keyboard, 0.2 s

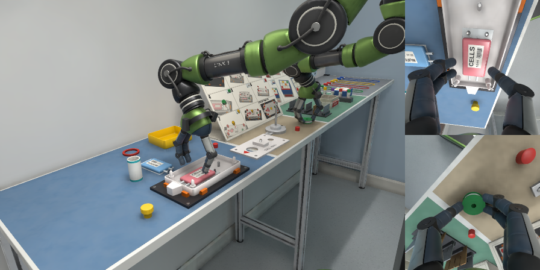R 416 377 1175, 0 100 0, -98 0 -21, 32, tips 0 -24 144, 12 25 146, -12 25 146. L -36 340 716, -7 100 2, 72 7 -69, 57, tips 0 37 145, 12 -37 146, -12 -37 146. Base. Camera 1248, -2 34 94, 100 5 0

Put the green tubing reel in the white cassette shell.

R> a16 r23 s22 q6 x15 L> d5 r12 s23 e2 j7
